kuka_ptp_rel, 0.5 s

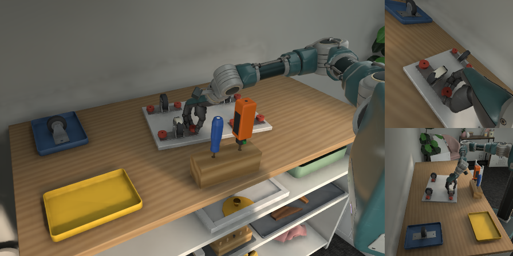R joints 78 76 -90 115 48 -65 78, 523 -327 40, 3 9 -100, 89 -45 -1, 20, tips 17 31 123, 24 66 124, 5 65 124, -10 40 62, -21 40 56. Torso joints 609. Base. Camera 232 443 557, 30 -79 -54, -93 -37 3

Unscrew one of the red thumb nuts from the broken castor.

PTP_REL {A1 -0.31, A2 2.70, A3 0.49, A4 -3.31, A5 11.09, A6 11.67, A7 -24.23}
GRIP(24.0)
SET_thumb({thumb_x -1.4, thumb_y -36.2, thumb_z 15.7})
SET_index({index_x 3.1, index_y 19.1, index_z 5.5})
SET_middle({middle_x -0.5, middle_y 18.7, middle_z 6.8})
SET_ring({ring_x 0.2, ring_y -0.2, ring_z 1.6})
SET_little({little_x -0.7, little_y -0.9, little_z 1.4})
